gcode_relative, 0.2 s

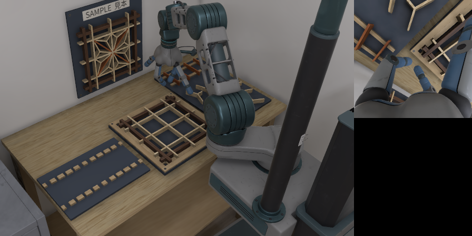R 610 13 882, 2 0 -100, -11 99 0, 13, tips 0 -16 157, 129 0 133, 0 16 158, -121 0 140. Base. Camera -408 785 1759, 59 -49 -64, -60 -80 5

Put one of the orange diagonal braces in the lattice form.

G91 G1 X28.0 Y-36.9 Z-1.3 A0.0 B0.0 C0.0 S12.8
